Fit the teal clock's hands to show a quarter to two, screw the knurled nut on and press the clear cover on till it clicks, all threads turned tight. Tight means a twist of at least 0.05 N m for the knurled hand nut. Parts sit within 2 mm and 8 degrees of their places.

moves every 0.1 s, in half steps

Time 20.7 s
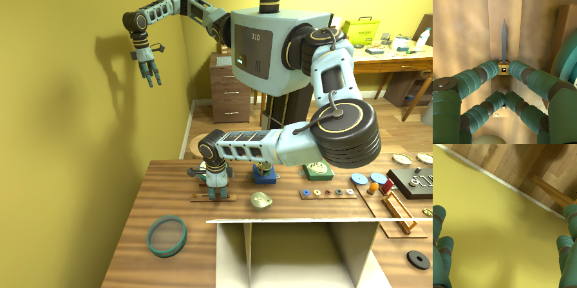C540 R417582469500600500550500413112t519434631i519566631m481566631r481434631e458518533 L490642354500600500501500600007t519510632i519487632m481493631r481507631e549554317

hold
hold
hold
L503482500500496500500
L502462501500488500500
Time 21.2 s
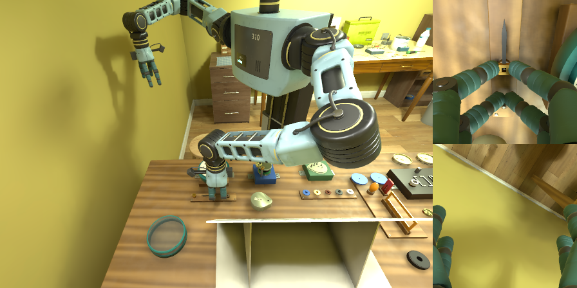C540 R417582469500600500550500413112t519434631i519566631m481566631r481434631e458518533 L490642354500600500501500600007t519510632i519487631m481493631r481507631e549554317

L502440504500466500500
L500428510500442500500
L498430519500420500500
L495440529500406500500
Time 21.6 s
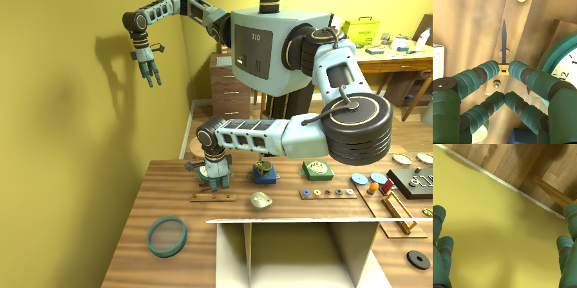C540 R417582469500600500550500413112t519434631i519566631m481566631r481434631e458518533 L489630355500600500471500596007t519510632i519487631m481493631r481507631e551551316

L493458538500396500500
L491474544501392498500e465502508
L488488547501390498500
L487494549500390500500
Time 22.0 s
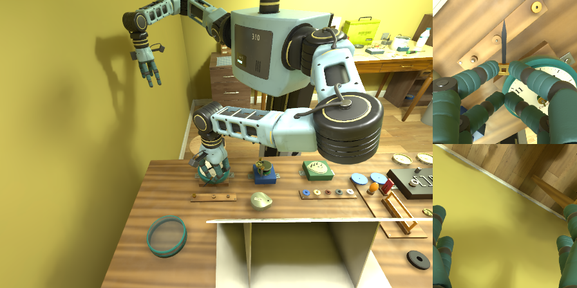C540 R417582469500600500550500413112t519434631i519566631m481566631r481434631e458518533 L487625362500600500419500559007t519510632i519487631m481493631r481507631e547551317

L488498547500390500500
L488498544500390500500
L488500541500390500500
L485500539500390500500
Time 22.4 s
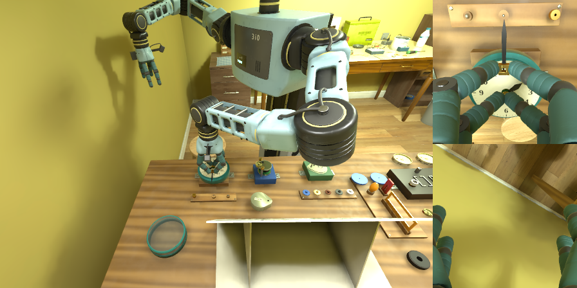C540 R417582469500600500550500413112t519434631i519566631m481566631r481434631e458518533 L485624370500600500400500496007t519510632i519487631m481493631r481507631e540555320

L487500536500390500500e470518515
L487500533502390501500e472514516
L491500531502390501500
L492500529500388500500
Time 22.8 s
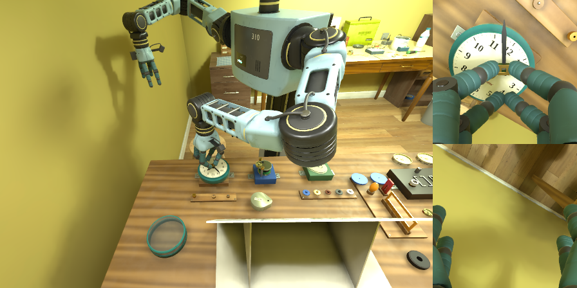C540 R417582469500600500550500413112t519434631i519566631m481566631r481434631e458518533 L482625376500600500425500434007t519510632i519487631m481493631r481507631e535558322

L494504523500390500500
L496510518500392500500
L499514507499408502500
L502518501499428502500
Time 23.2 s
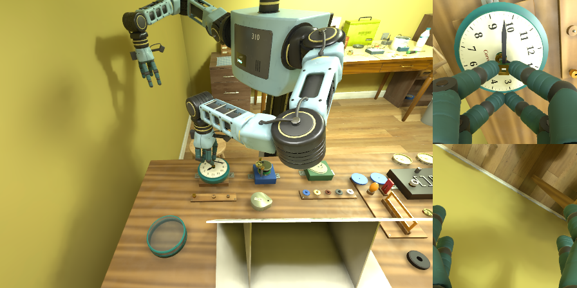C540 R417582469500600500550500413112t519434631i519566631m481566631r481434631e458518533 L481626380500600500480500402007t519510632i519487631m481493631r481507631e533562325

L502514497502456501500
hold
hold
L503500500
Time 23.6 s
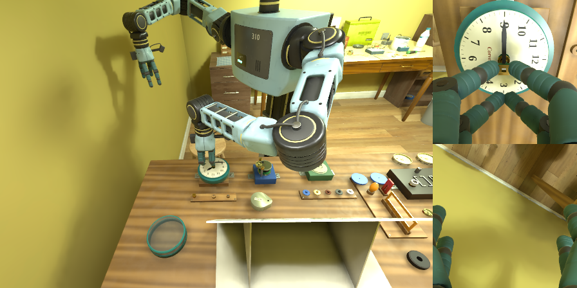C540 R417582469500600500550500413112t519434631i519566631m481566631r481434631e458518533 L481628379500600501499501400007t519510632i519487631m481493631r481507631e534564325

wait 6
L504500501498500499500
L504504501
L503506500
L503508500
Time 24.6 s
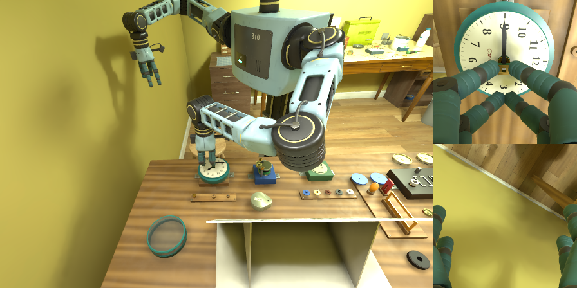C540 R417582469500600500550500413112t519434631i519566631m481566631r481434631e458518533 L481628379501600500499500400007t519510632i519487631m481493631r481507631e534564325

L503508500
L503510500
L503510500
L503510500499502502500
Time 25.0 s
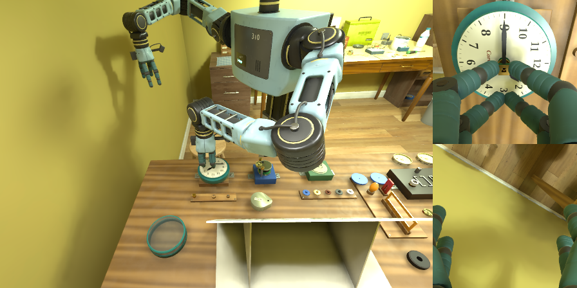C540 R417582469500600500550500413112t519434631i519566631m481566631r481434631e458518533 L481630379501600500499500400007t519510632i519487631m481493631r481507631e534565325

L503508500499498502500
L502506497500490500500
L502504497500486500500
hold
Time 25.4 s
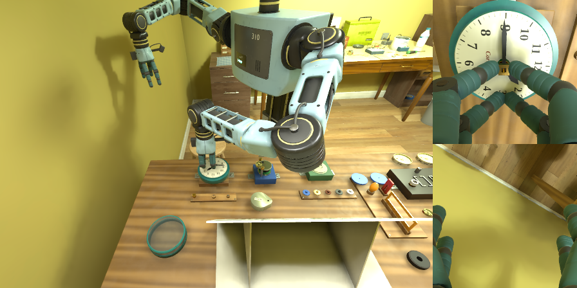C540 R417582469500600500550500413112t519434631i519566631m481566631r481434631e458518533 L481632379500600500503500400007t519510632i519487631m481493631r481507631e534566326

hold
hold
Lt500497499i500505499m500502499r500498499
Lt500499500i500502500m500501500r500499500
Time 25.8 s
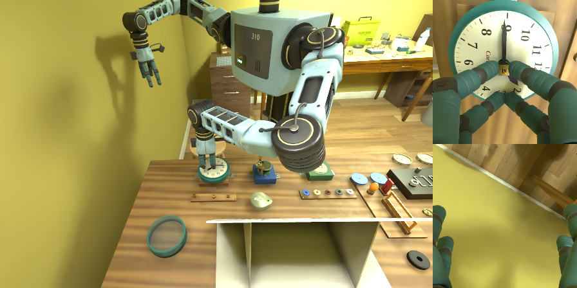C540 R417582469500600500550500413112t519434631i519566631m481566631r481434631e458518533 L481632379500600500505500400007t519510632i519487632m481493631r481507631e534566326

Lt500501500i500499500m500499500r500501500
Lt500503500i500497500m500497500r500503500
Lt500505500i500495500m500495500r500505500
Lt500506499i500494499m500492500r500509500
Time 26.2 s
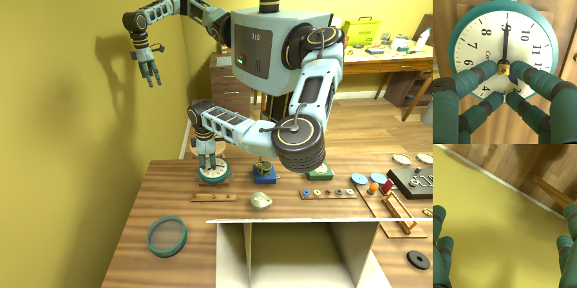C540 R417582469500600500550500413112t519434631i519566631m481566631r481434631e458518533 L481632379500600500505500400013t519514632i519484632m481490631r481509631e534566326

Li500498499m500493500
Lm500495500
L503496500t500502500i500499500m500495500r500504500
L503476500i500499500r500503500e497484495
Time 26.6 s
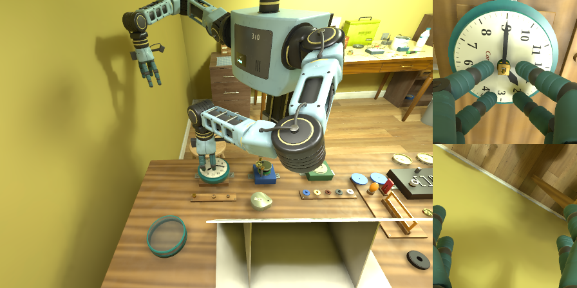C540 R417582469500600500550500413112t519434631i519566631m481566631r481434631e458518533 L481632379500600500505500400020t519518631i519482631m481483631r481517631e534566326

L498456493500498500500
L480456464500492500500
L458470431500486500500
L442486406500484500500
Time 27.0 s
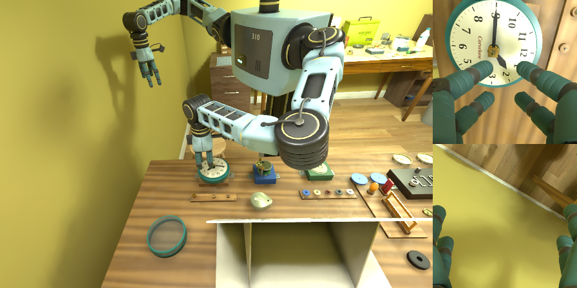C540 R417582469500600500550500413112t519434631i519566631m481566631r481434631e458518533 L478625374500600499509499400022t519519631i519481631m481481631r481519631e535562324

L436496396502482501500
L438516401502482501500
L445534411499482502500
L466556440499486502500
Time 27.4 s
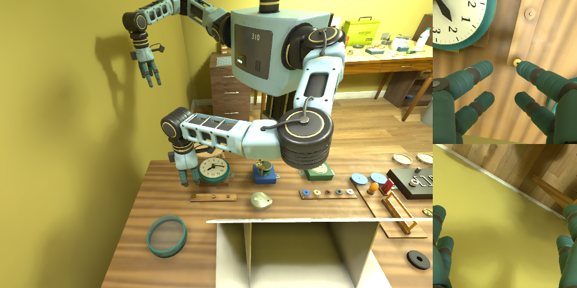C540 R417582469500600500550500413112t519434631i519566631m481566631r481434631e458518533 L466627356501600501520501402022t519519631i519481631m481481631r481519631e535561324

L485564470499490502500
L497548490
L504524498
L503506500
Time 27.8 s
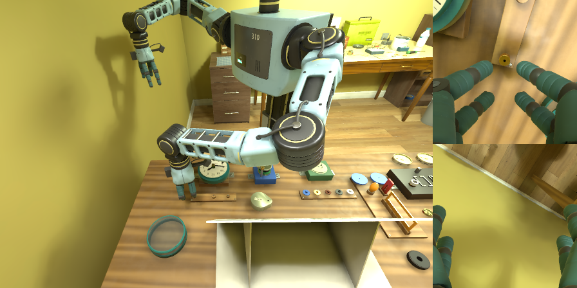C540 R417582469500600500550500413112t519434631i519566631m481566631r481434631e459518533 L464636353501600500524500403022t519519631i519481631m481481631r481519631e534564325

hold
hold
L502514501
L502528501
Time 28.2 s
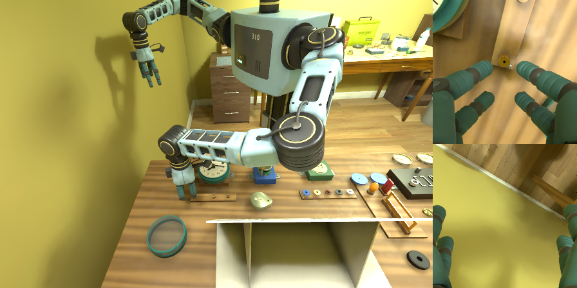C540 R417582469500600500550500413112t519434631i519566631m481566631r481434631e458518533 L464637353500600500524500403022t519519631i519481631m481481631r481519631e534564325

L502534501
L503530500
L503518500
L503508500
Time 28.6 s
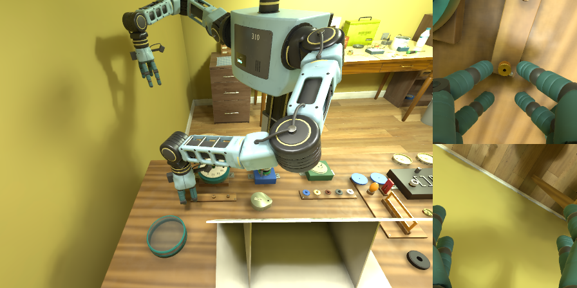C540 R417582469500600500550500413112t519434631i519566631m481566631r481434631e458518533 L464642353500600500524500403022t519519631i519481631m481481631r481519631e533567326

hold
Lt500495500i500506500m500504500r500495500
hold
Lt500495500i500506500m500504500
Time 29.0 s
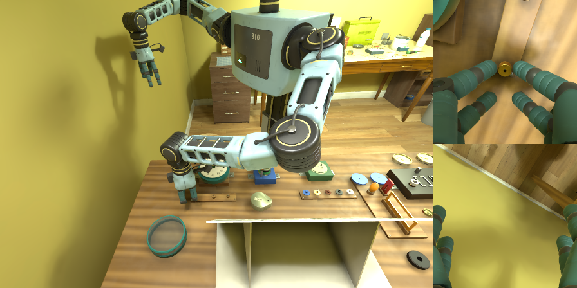C540 R417582469500600500550500413112t519434631i519566631m481566631r481434631e458518533 L464642353500600500524500403013t519515631i519485631m481484631r481515631e533567327

Lt500495500i500506500m500504500r500495500
Lt500495500i500506500m500504500
Lt500501500i500501499m500504500r500495500
Lt500501499m500504500r500495500
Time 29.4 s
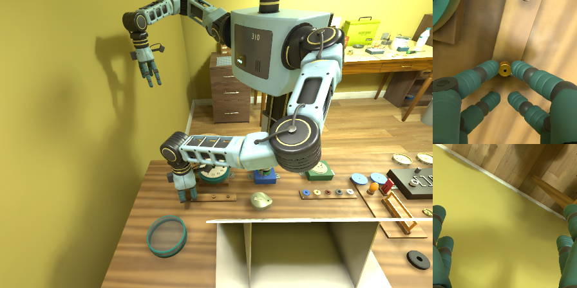C540 R417582469500600500550500413112t519434631i519566631m481566631r481434631e458518533 L464642353500600500524500403010t519514632i519487632m481488631r481510631e533567327

Lm500504500r500495500
Lm500504500r500495500
Lm500505500r500496500
hold
Lt500498500i500503499m500503499r500497499
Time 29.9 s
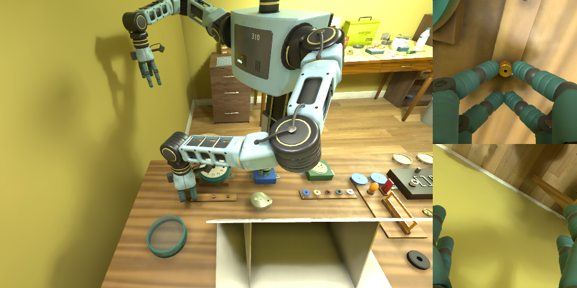C540 R417582469500600500550500413112t519434631i519566631m481566631r481434631e458518533 L464642353500600500524500403011t519514631i519487631m481492631r481506632e533567327

Lt500497499i500505498m500504497r500495497
Li500506498r500494497
Lt500497499m500505498
hold
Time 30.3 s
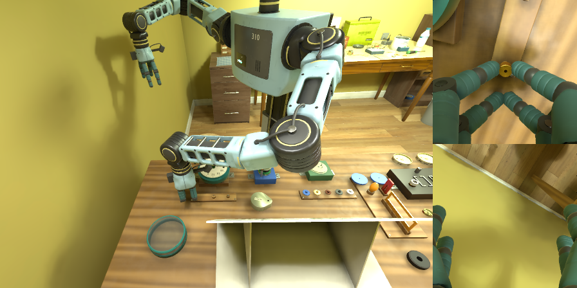C540 R417582469500600500550500413112t519434631i519566631m481566631r481434631e458518533 L464642353500600500524500403009t519513631i519488631m481492631r481505631e533567327

hold
L503484500
L503464500
L503436500499496502500
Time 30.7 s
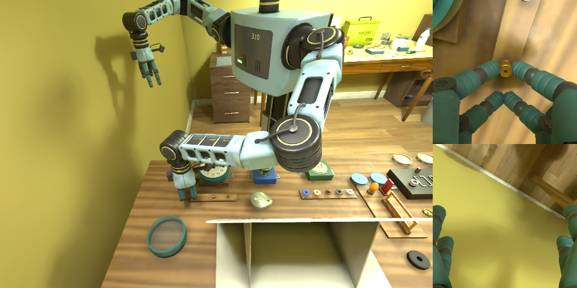C540 R417582469500600500550500413112t519434631i519566631m481566631r481434631e458518533 L464640353500600500524500403009t519513631i519488631m481492631r481505631e534566326

L506418502499494502500
L519418525500490500500e504466485
L537434550501488498500
L553460575501486498500
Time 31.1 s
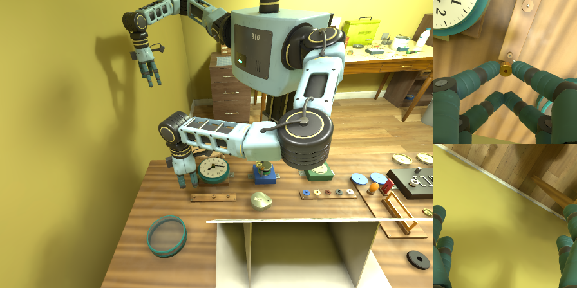C540 R417582469500600500550500413112t519434631i519566631m481566631r481434631e458518533 L466626356499600500529500404009t519513631i519488631m481492631r481505631e535560323

L563482588500486497500
L567496593498484499500
L562502589500484500500
L550514570501486498500
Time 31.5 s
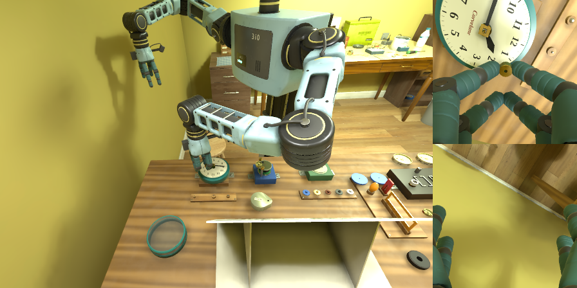C540 R417582469500600500550500413112t519434631i519566631m481566631r481434631e458518533 L477624372499600499538499407009t519513631i519488631m481492631r481505631e536562323

L535524546503490500500
L520522523
hold
hold
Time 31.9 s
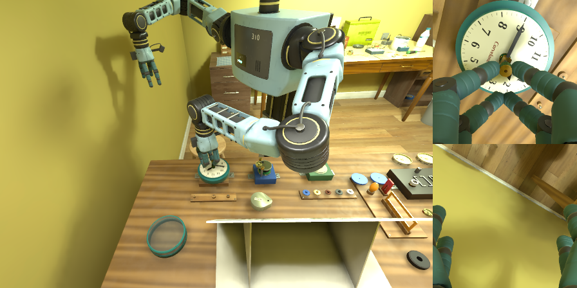C540 R417582469500600500550500413112t519434631i519566631m481566631r481434631e458518533 L481628378500600500542500409009t519513631i519488631m481492631r481505631e536565325

hold
hold
L503502500
L503506500
L503508500
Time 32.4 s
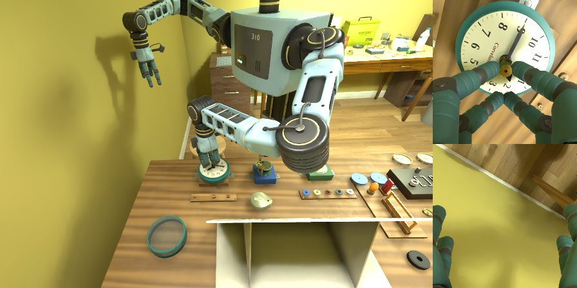C540 R417582469500600500550500413112t519434631i519566631m481566631r481434631e458518533 L481628378500600500542500409009t519513631i519488631m481492631r481505631e536565325

L502510501
L500510500
L501510498
hold
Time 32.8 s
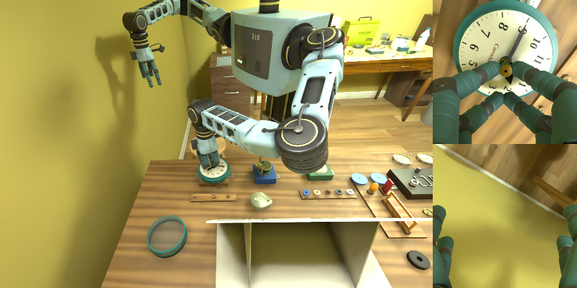C540 R417582469500600500550500413112t519434631i519566631m481566631r481434631e458518533 L481630378500600500542500409009t519513631i519488631m481492631r481505631e536566325

L503502500
hold
hold
L502500504500524500500t500494498i500508497m500509496r500491496
L501500508500552500500t500492497i500512496m500512494r500488494
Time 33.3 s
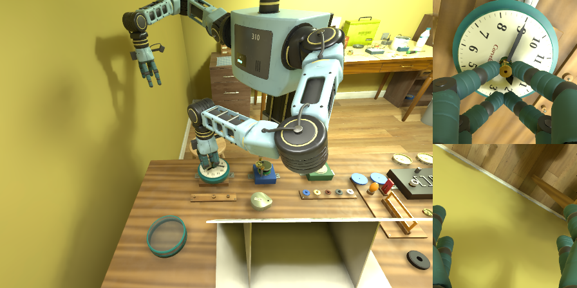C540 R417582469500600500550500413112t519434631i519566631m481566631r481434631e458518533 L481630378500600500535500406008t519513631i519488631m481493631r481505631e536566325

L502500514500590500500t500492497m500512494r500487494
L502500517500620500500m500512494e479478501
L506498518500638500500t500492497i500512495
L509498517500644500500i500511495
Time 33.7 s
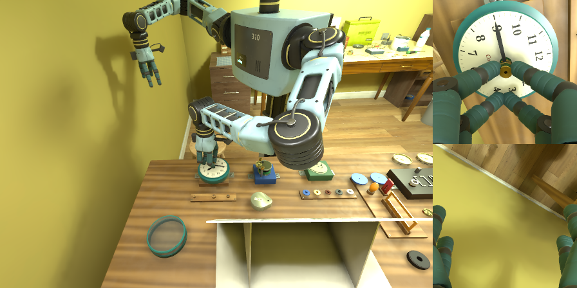C540 R417582469500600500550500413112t519434631i519566631m481566631r481434631e458518533 L481630381500600500475500403007t519512630i519489631m481493631r481504631e532563325

L513500516500644500500
L517500514500644500500
L520500510500644500500e491472495
L521498506500646500500
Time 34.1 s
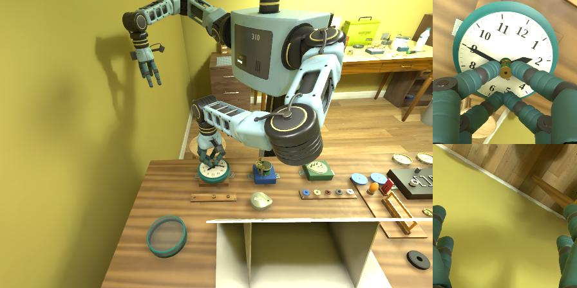C540 R417582469500600500550500413112t519434631i519566631m481566631r481434631e458518533 L484630384500600500405500469007t519512630i519489631m481493631r481504631e531559325

L522500502500646500500
L522498497500646500500
L522500492500644500500
L520500488500644500500
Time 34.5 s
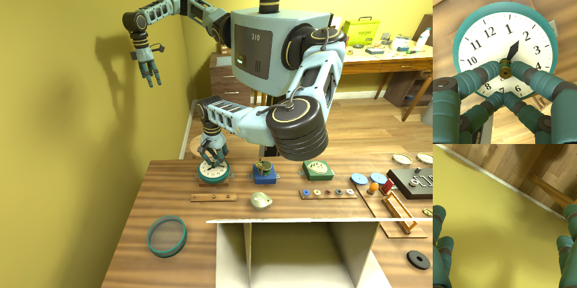C540 R417582469500600500550500413112t519434631i519566631m481566631r481434631e458518533 L487630383500600500416500554007t519512630i519489631m481493631r481504631e531555324

L517500485501644498500
L514498483501646498500e503466492
L509498482500646500500
L506500479500644500500
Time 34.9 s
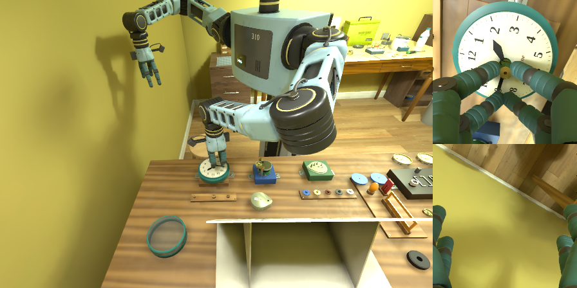C540 R417582469500600500550500413112t519434631i519566631m481566631r481434631e458518533 L489630380500600500489500599007t519512630i519489631m481493631r481504631e532550322

L500500480500644500500
L495500481500646500500
L491498483500646500500
L488500486500646500500
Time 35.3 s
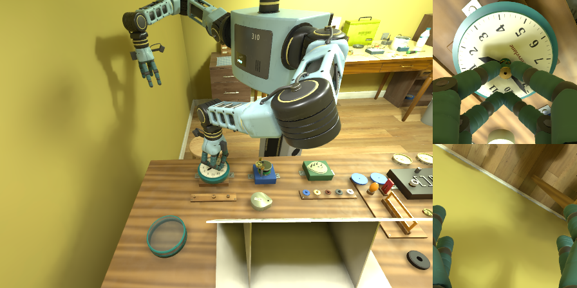C540 R417582469500600500550500413112t519434631i519566631m481566631r481434631e458518533 L488630377500600500570500571007t519512630i519489631m481493631r481504631e532546322

L486500489500644500500e485478506
L483500492500644500500e480476510
L482498496500646500500
L482498501500642500500
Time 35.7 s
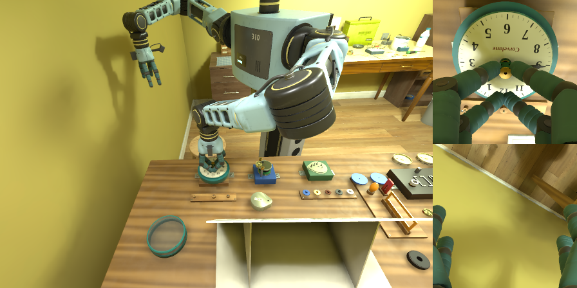C540 R417582469500600500550500413112t519434631i519566631m481566631r481434631e458518533 L485630376500600500600500490007t519512630i519489631m481493631r481504631e529542323

L485500503500620500500
L490500503500590500500t500495498i500509497m500509496r500491496
L498498499500530500500t500498499i500503499m500503499r500497499
L505498497500472500500t500501500i500499500m500499500r500501500
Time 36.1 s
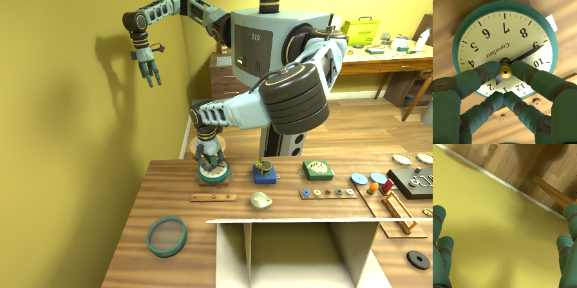C540 R417582469500600500550500413112t519434631i519566631m481566631r481434631e458518533 L483630376501600500586499449008t519513630i519488631m481492631r481505631e527541324

L515500494500416500500t500503500i500497500m500497500r500503500
L521500493499380502500t500505500i500495500m500495500r500505500
L525500497499362502500t500505500i500494500m500492500r500510500e520508488
L526498503500356500500t500502500i500497500r500509500
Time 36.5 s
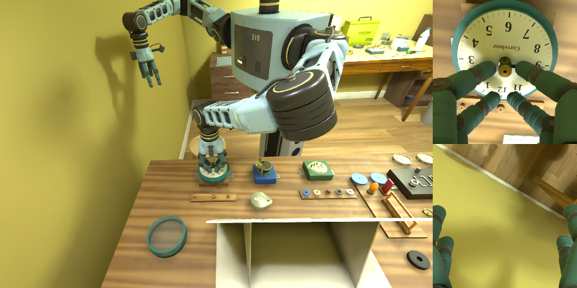C540 R417582469500600500550500413112t519434631i519566631m481566631r481434631e459518533 L486630375500600500599500517019t519518631i519483631m481486631r481512631e530543323

L525498507500354500500r500507500
L521498512500354500500
L516500515500354500500m500499500
L512500517500354500500
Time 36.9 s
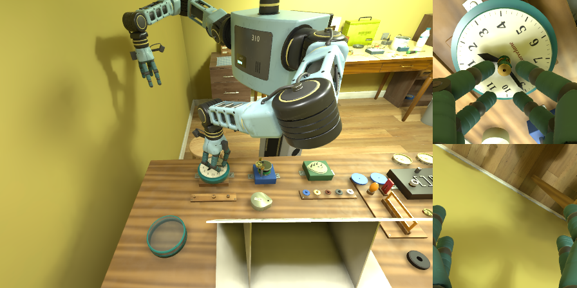C540 R417582469500600500550500413112t519434631i519566631m481566631r481434631e459518533 L489630378501600500548500588019t519518631i519482631m481483631r481517631e532546322

L510500520499354502500
L505500522499354502500
L500500523499354502500e492522507
L494498521500354500500e490522510
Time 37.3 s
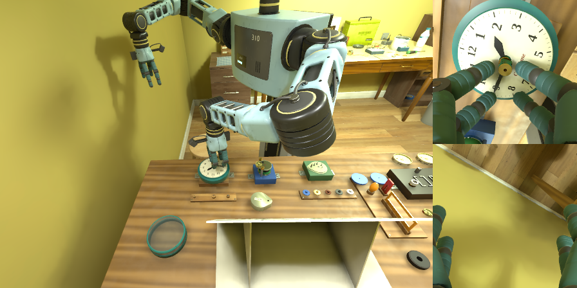C540 R417582469500600500550500413112t519434631i519566631m481566631r481434631e459518533 L489630381500600500462500593019t519518631i519483631m481483631r481517631e532551322

L488498519502354501500e490520510
L488500516500352500500
L483500512499352502500
L481498508499354502500
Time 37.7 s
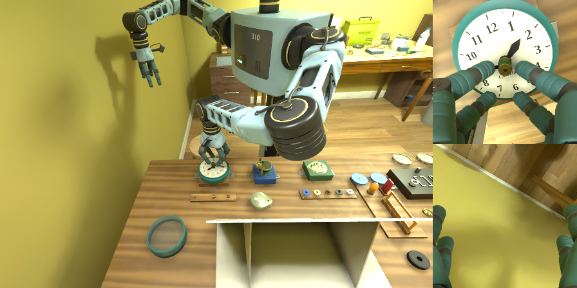C540 R417582469500600500550500413112t519434631i519566631m481566631r481434631e458518533 L486630384500600500404500528019t519518631i519483631m481483631r481517631e530555324

L479498501499354502500
L480498497500354500500
L482500491500354500500e502520504
L484500488502354501500e506516502
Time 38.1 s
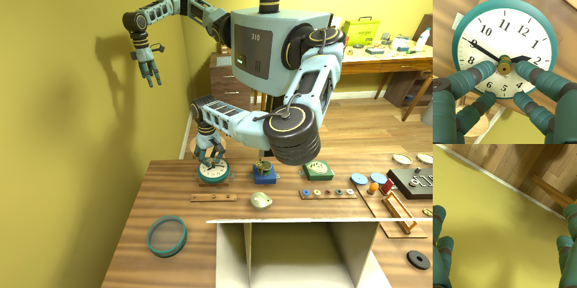C540 R417582469500600500550500413112t519434631i519566631m481566631r481434631e458518533 L482630383500600500418500442019t519518631i519483631m481483631r481517631e530560326

L488500483499354502500
L490498480499354502500
L497498478499354502500
L500500477500358500500t500496501i500505500m500505500r500495500
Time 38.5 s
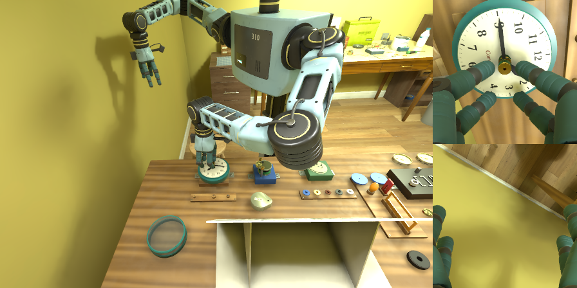C540 R417582469500600500550500413112t519434631i519566631m481566631r481434631e458518533 L481630380500600499494499400019t519518631i519483631m481483631r481517631e532563325

L505500481500378500500
L505500484500406500500t500496500i500505500m500505500r500495500
L505498491499444502500t500494500i500505500m500505500r500495500
L504500495500474500500t500494500i500501500m500505500r500495500
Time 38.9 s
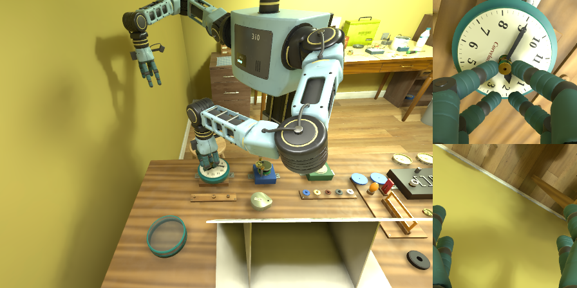C540 R417582469500600500550500413112t519434631i519566631m481566631r481434631e458518533 L481630377500600499545499411010t519513632i519487632m481489631r481511631e536566325

Lt499500500i500500499m500505500r500495500
Li500500499m500505500r500495500
Lt500495498i500505499m500502499r500498499
L502500501499504502500t500491497i500509497m500506497r500494497
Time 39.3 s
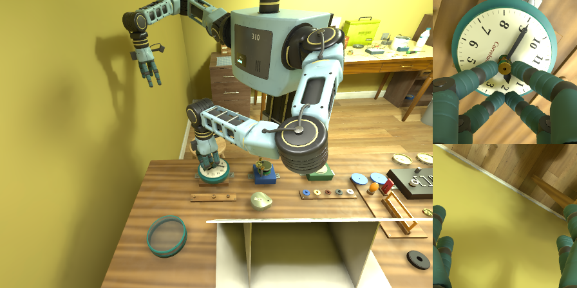C540 R417582469500600500550500413112t519434631i519566631m481566631r481434631e458518533 L481630377501600500547499412009t518512631i519487631m481493631r481507631e536566325

L502498504499524502500t500489496i500514495m500510494r500489494e493490499
L500498510502554501500
L500498516500590500500t500490496i500515494m500510495r500489495
L501500521500620500500
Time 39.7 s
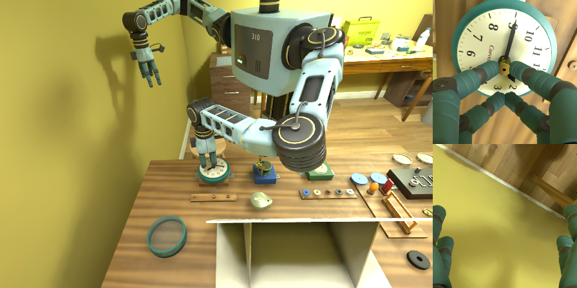C540 R417582469500600500550500413112t519434631i519566631m481566631r481434631e458518533 L481630379500600499511500401007t518511631i519487631m481494630r481506630e534565325

L504498524500638500500
L510498523500644500500r500490495e480480502
L515498520500646500500e483474499
L519500518500646500500e486474499
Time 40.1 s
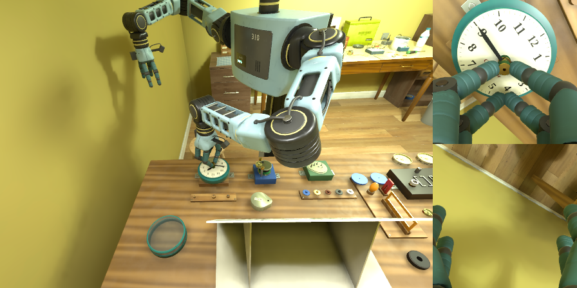C540 R417582469500600500550500413112t519434631i519566631m481566631r481434631e459518533 L481630382499600499439499421007t518511631i519488631m481494630r481506630e531561325

L523500513501646498500
L524498509501646498500
L526498503500646500500
L525498497500646500500
